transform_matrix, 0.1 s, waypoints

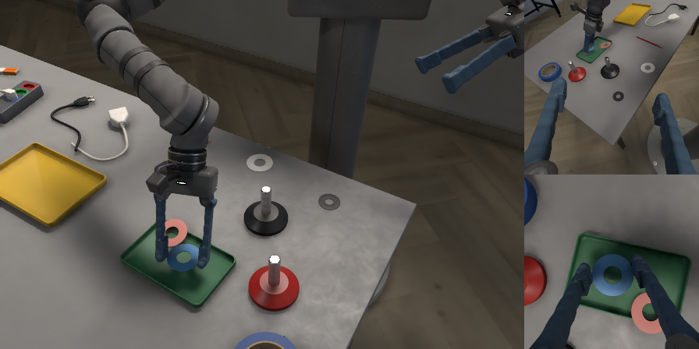R 624 -317 48, 46 -6 -88, -12 -99 1, 59. L 385 111 287, 23 -82 -52, -95 -7 -31, 124. Camera 1102 -141 702, -73 -5 -69, -7 100 0
right matrix: 0.879 -0.116 0.463 0.624 -0.100 -0.993 -0.058 -0.317 0.467 0.005 -0.884 0.048; gripper: 0.059
left matrix: -0.213 -0.949 0.230 0.385 -0.564 -0.073 -0.823 0.111 0.798 -0.305 -0.519 0.287; gripper: 0.124

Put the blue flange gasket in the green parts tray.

right matrix: 0.881 -0.099 0.462 0.624 -0.088 -0.995 -0.045 -0.317 0.464 -0.001 -0.886 0.030; gripper: 0.056
left matrix: -0.213 -0.949 0.230 0.384 -0.563 -0.073 -0.823 0.111 0.798 -0.305 -0.519 0.287
